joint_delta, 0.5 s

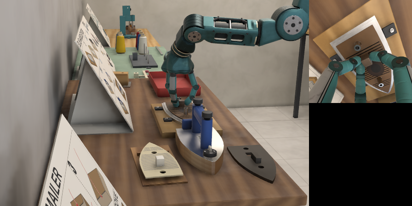R joints -3 32 62 -32 -69 -125, 601 -29 52, 0 0 -100, -67 74 0, 13, tips 0 -7 154, 26 15 152, -7 4 154. Torso joints 786. Base. Camera 556 1302 452, 8 -95 -29, -100 -9 0

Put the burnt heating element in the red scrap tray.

R500500499500500500503t500525484i472483484m531482474 B500500500
